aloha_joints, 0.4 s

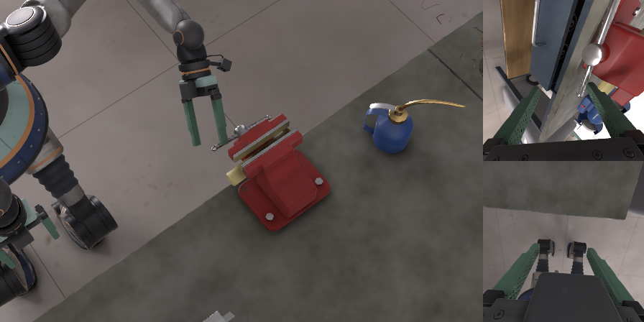R joints 115 9 -90 82 -66 97 -106, 411 9 999, 0 0 -100, 0 -100 0, 80. L joints 111 127 -118 121 107 -42 -95, 354 434 842, 73 -34 -59, 68 37 63, 80. Torso joints 236. Camera 1016 77 2232, -37 25 -90, 60 80 -3
[1.939, 2.208, -2.060, 2.105, 1.876, -0.728, -1.651, 1.00, 2.004, 0.156, -1.578, 1.430, -1.153, 1.686, -1.843, 1.00, 0.236]

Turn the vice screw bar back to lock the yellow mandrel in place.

[1.935, 2.206, -2.098, 2.110, 1.862, -0.701, -1.664, 1.00, 2.005, 0.155, -1.578, 1.430, -1.153, 1.686, -1.843, 1.00, 0.236]
